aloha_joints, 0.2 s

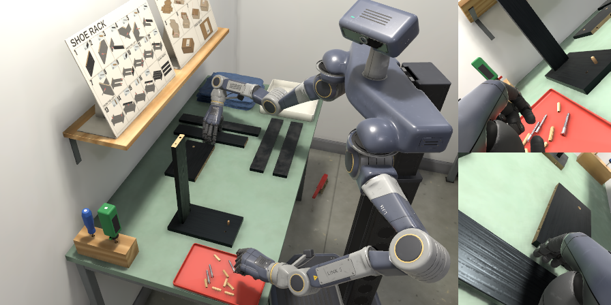R joints 47 57 -10 25 43 -97 -113, 488 -480 18, 0 1 -100, 34 94 1, 92, tips 15 -7 124, 21 100 126, 4 100 125, -13 101 122, -27 99 105. L joints 91 85 -138 99 24 27 36, 403 288 74, 35 -29 -89, -68 57 -46, 7, tips 18 -31 106, 18 -63 108, 6 -43 74, -10 -40 66, -21 -39 60. Torso joints 607. Base. Camera 475 1017 1093, -2 -79 -62, -100 3 0
[1.582, 1.487, -2.403, 1.735, 0.419, 0.465, 0.624, 0.08, 0.018, -0.031, 0.106, 0.018, -0.063, 0.108, 0.006, -0.043, 0.074, -0.010, -0.040, 0.066, -0.021, -0.039, 0.060, 0.828, 1.000, -0.179, 0.435, 0.749, -1.697, -1.977, 0.96, 0.015, -0.007, 0.124, 0.021, 0.100, 0.126, 0.004, 0.100, 0.125, -0.013, 0.101, 0.122, -0.027, 0.099, 0.105, 0.607, 0.000, 0.000, 0.000]

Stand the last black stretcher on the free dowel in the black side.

[1.582, 1.487, -2.403, 1.736, 0.419, 0.465, 0.624, 0.08, 0.018, -0.031, 0.106, 0.018, -0.063, 0.108, 0.006, -0.044, 0.074, -0.010, -0.040, 0.065, -0.021, -0.039, 0.060, 0.826, 1.003, -0.179, 0.413, 0.747, -1.679, -1.992, 0.96, 0.015, -0.007, 0.124, 0.021, 0.100, 0.125, 0.004, 0.100, 0.125, -0.013, 0.101, 0.122, -0.028, 0.100, 0.105, 0.607, 0.000, 0.000, 0.000]
